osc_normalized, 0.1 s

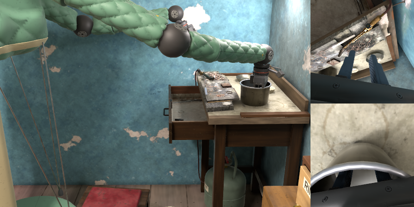R 856 -694 16, 0 0 -100, -92 -38 0, 39. L 934 -235 175, 27 -40 -88, 96 12 24, 30. Camera -527 -1504 575, 64 69 -34, 73 -68 -3

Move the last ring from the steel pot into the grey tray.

[0.002, -0.003, -0.004, 0.000, 0.000, 0.000, 0.28, 0.003, -0.003, -0.003, 0.000, 0.000, 0.000, 0.45]
